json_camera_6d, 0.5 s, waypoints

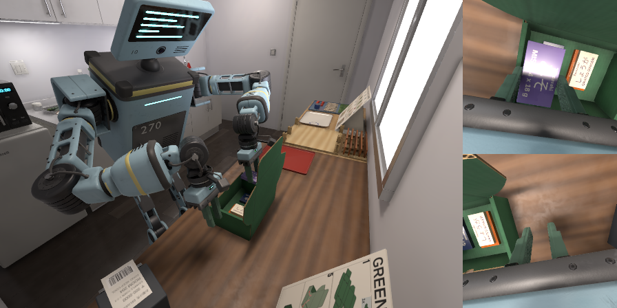R -49 183 590, 22 91 36, -50 42 -75, 26. L 88 82 806, 19 90 40, -50 44 -75, 55. Base. Camera 586, 0 -87 -49
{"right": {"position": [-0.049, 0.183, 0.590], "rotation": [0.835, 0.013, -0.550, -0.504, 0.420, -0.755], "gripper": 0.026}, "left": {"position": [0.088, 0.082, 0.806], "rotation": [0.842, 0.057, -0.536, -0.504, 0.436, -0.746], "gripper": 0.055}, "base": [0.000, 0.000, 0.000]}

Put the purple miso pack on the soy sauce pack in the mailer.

{"right": {"position": [-0.048, 0.183, 0.590], "rotation": [0.835, 0.012, -0.551, -0.504, 0.420, -0.755], "gripper": 0.026}, "left": {"position": [0.082, 0.163, 0.825], "rotation": [0.819, -0.041, -0.573, -0.504, 0.428, -0.751], "gripper": 0.045}, "base": [0.000, 0.000, 0.000]}
